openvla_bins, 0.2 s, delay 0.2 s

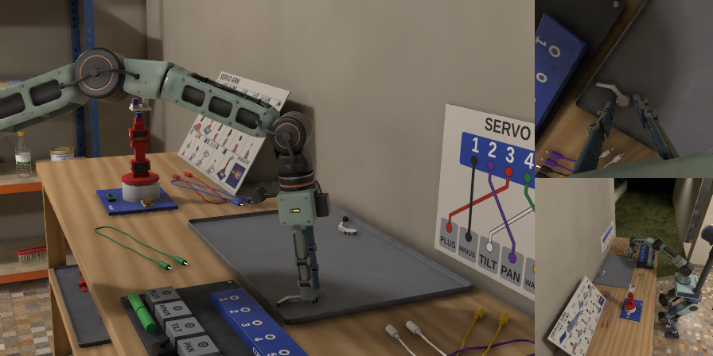R 77 192 1250, 13 97 21, 22 -24 95, 43. Base. Camera 540, 1 -97 -25

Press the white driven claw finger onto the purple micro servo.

128 129 128 128 128 128 79 128 128 128
